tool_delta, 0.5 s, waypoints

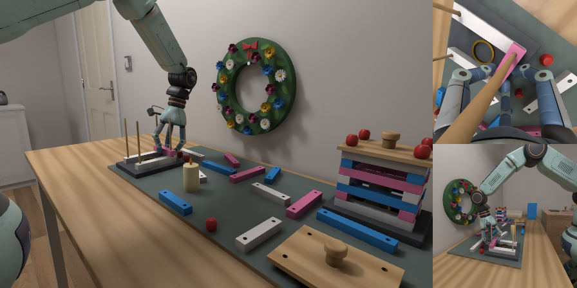R -168 229 784, -21 96 -20, 68 29 67, 28, tips 0 -25 147, 17 12 145, -16 12 145. Base. Camera 283, 0 25 97, 100 -1 0

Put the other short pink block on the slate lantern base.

R500500500500500500519t500494500i511504501m489504501 B500500500
